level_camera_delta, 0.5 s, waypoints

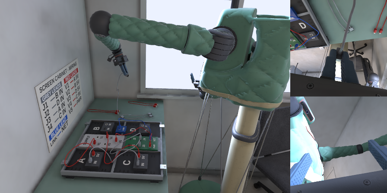R 399 486 1450, -40 -86 -31, -78 14 60, 110. L -135 470 1439, 37 90 -23, 52 0 86, 11. Base. Camera 1664, 0 41 91, 100 -1 0

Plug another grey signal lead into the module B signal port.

R500500499 L552389386500500500489 B500500500
